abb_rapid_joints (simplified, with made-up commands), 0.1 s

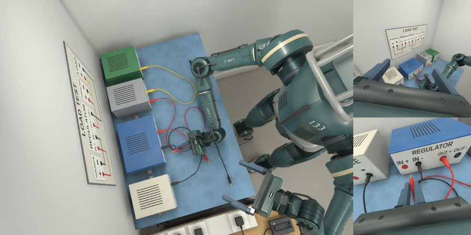R joints 60 28 -107 98 -1 -79 -70, 516 -125 65, 81 -16 -56, -18 -98 2, 11. L joints 49 40 -14 134 -107 74 4, 425 100 495, 59 -75 -30, -81 -56 -18, 110. Torso joints 484. Base. Camera 560 69 1291, -7 -27 -96, -90 43 -5
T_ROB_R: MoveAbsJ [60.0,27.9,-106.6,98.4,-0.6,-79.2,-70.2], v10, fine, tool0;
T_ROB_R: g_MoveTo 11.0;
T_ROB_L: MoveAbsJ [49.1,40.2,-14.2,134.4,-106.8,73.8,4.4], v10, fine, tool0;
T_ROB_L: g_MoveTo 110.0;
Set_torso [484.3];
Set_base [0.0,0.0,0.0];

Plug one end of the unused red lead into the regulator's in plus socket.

T_ROB_R: MoveAbsJ [60.5,24.9,-105.4,91.6,1.0,-74.9,-71.6], v300, fine, tool0;
T_ROB_R: g_MoveTo 0.0;
T_ROB_L: MoveAbsJ [49.0,40.2,-14.2,134.4,-106.7,73.8,4.3], v10, fine, tool0;
Set_base [0.1,0.0,0.0];
